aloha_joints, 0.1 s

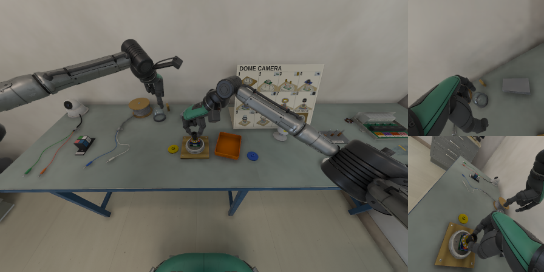R joints 77 24 -61 88 76 -69 -21, 562 36 800, 1 0 -100, 27 96 1, 8, tips 16 31 125, 16 63 126, 7 45 63, -10 43 56, -22 42 51. L joints 106 37 -90 80 60 -69 58, 703 177 855, -1 0 -100, -99 -17 1, 47, tips 15 -4 123, 15 -89 124, 6 -44 74, -10 -40 66, -21 -39 59. Torso joints 141. Base. Head 0 32. Camera 204 0 1175, 67 0 -74, 0 -100 0
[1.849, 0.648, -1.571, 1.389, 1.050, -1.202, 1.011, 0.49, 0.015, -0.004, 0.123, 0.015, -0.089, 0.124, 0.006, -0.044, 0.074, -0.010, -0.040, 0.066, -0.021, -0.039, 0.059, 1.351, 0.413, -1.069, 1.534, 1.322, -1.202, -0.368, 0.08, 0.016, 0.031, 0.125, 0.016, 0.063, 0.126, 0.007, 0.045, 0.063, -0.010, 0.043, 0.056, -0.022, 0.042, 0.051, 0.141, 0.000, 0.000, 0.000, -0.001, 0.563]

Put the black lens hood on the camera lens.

[1.808, 0.600, -1.570, 1.205, 1.036, -1.132, 0.950, 0.49, 0.015, -0.004, 0.124, 0.015, -0.089, 0.124, 0.006, -0.044, 0.074, -0.010, -0.040, 0.066, -0.021, -0.039, 0.059, 1.350, 0.414, -1.068, 1.534, 1.323, -1.202, -0.370, 0.00, 0.017, 0.043, 0.122, 0.017, 0.051, 0.123, 0.007, 0.045, 0.063, -0.010, 0.042, 0.056, -0.022, 0.042, 0.051, 0.141, 0.000, 0.000, 0.000, 0.000, 0.563]
